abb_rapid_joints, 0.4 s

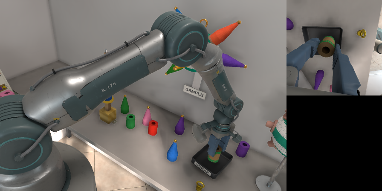R joints 29 61 80 -2 39 -90, 592 -318 105, -1 -2 -100, -89 46 0, 43. Torso joints 312. Base. Camera -108 -385 799, 70 43 -57, 56 -83 7
MoveAbsJ [29.0,60.9,80.0,-1.9,38.6,-90.0], vmax, fine, tool0;
g_MoveTo 43.0;
Set_torso [312.4];
Set_base [0.0,0.0,0.0];

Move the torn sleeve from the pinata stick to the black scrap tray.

MoveAbsJ [28.4,65.0,78.2,-4.8,36.1,-86.9], vmax, fine, tool0;
g_MoveTo 39.8;
